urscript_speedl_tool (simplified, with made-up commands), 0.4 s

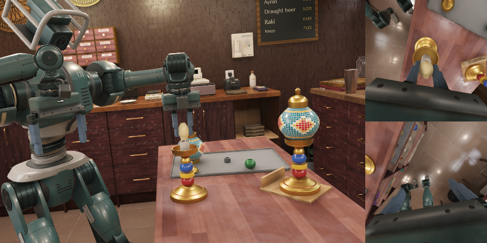R -316 181 808, 0 100 0, -64 0 -77, 110. L -15 220 1006, 0 100 1, 99 0 15, 31. Base. Camera 430, -2 18 98, 100 8 0

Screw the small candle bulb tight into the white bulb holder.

right: speedl(in_tool([0.000, 0.000, 0.000, 0.00, 0.00, 0.00]), a=5)
right: rq_move(0)
left: speedl(in_tool([0.000, 0.000, 0.000, 0.00, 0.00, 0.01]), a=5)
left: rq_move(147)
set_base([0.000, 0.000, 0.000])
